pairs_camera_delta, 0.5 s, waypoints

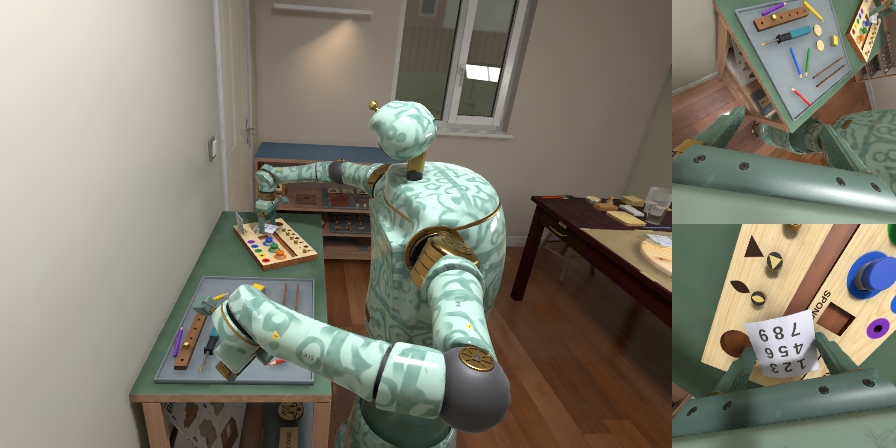R -275 9 1622, -6 91 41, -31 37 -87, 83. L -146 226 727, -13 47 87, 65 -63 43, 105. Base. Camera 735, 6 -91 -41

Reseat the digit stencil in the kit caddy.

R: position x=+7 y=-2 z=+6 rotation rx=-1.0 ry=+10.9 rz=+5.0 grip=-1 | L: position x=+0 y=+0 z=+0 | base forward=+0 left=+0 turn_left=+0.0
